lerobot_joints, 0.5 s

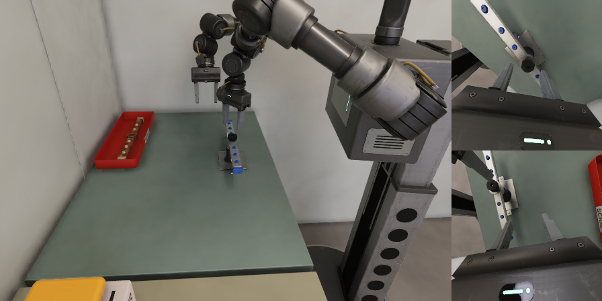R joints 105 34 -101 84 -67 34 -133, 581 -186 1044, -8 48 -87, 99 17 0, 60. L joints 123 -10 -119 97 -52 26 -110, 465 -51 1015, 4 -2 -100, 79 -61 5, 55. Torso joints 729. Base. Camera 383 857 1442, 10 -85 -51, -99 -12 1
{"right_j1.pos": 105.1, "right_j2.pos": 34.4, "right_j3.pos": -101.2, "right_j4.pos": 83.8, "right_j5.pos": -67.2, "right_j6.pos": 34.4, "right_j7.pos": -132.5, "right_grip.pos": 55, "left_j1.pos": 123.0, "left_j2.pos": -9.7, "left_j3.pos": -118.5, "left_j4.pos": 97.0, "left_j5.pos": -51.6, "left_j6.pos": 25.6, "left_j7.pos": -109.8, "left_grip.pos": 50, "t1.pos": 728.9, "forward.pos": 0.0, "left.pos": 0.0, "turn_left.pos": 0.0}

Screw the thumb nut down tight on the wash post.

{"right_j1.pos": 105.1, "right_j2.pos": 34.5, "right_j3.pos": -101.2, "right_j4.pos": 83.7, "right_j5.pos": -67.2, "right_j6.pos": 34.4, "right_j7.pos": -132.7, "right_grip.pos": 55, "left_j1.pos": 130.8, "left_j2.pos": 5.2, "left_j3.pos": -116.4, "left_j4.pos": 117.6, "left_j5.pos": -51.5, "left_j6.pos": 10.7, "left_j7.pos": -105.9, "left_grip.pos": 50, "t1.pos": 728.9, "forward.pos": -0.1, "left.pos": 0.0, "turn_left.pos": 0.0}
